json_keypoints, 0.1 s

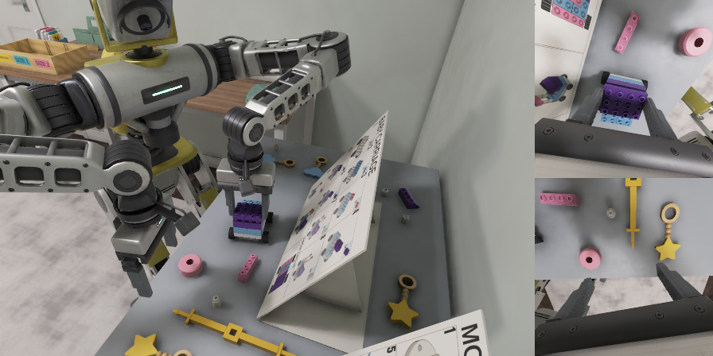R 358 -210 112, 0 0 -100, 57 -82 0, 98. L 355 8 90, 0 0 -100, -82 -57 0, 63. Base. Camera 744 -332 574, -55 57 -61, 72 70 0
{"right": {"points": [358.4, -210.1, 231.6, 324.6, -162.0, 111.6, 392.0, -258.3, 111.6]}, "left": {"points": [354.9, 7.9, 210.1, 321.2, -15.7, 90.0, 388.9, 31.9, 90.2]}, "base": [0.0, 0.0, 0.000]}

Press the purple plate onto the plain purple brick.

{"right": {"points": [358.2, -209.9, 231.6, 324.6, -161.7, 111.6, 392.0, -258.1, 111.6]}, "left": {"points": [354.7, 7.8, 206.2, 325.2, -13.0, 86.1, 384.7, 28.8, 86.3]}, "base": [-0.2, 0.0, 0.000]}
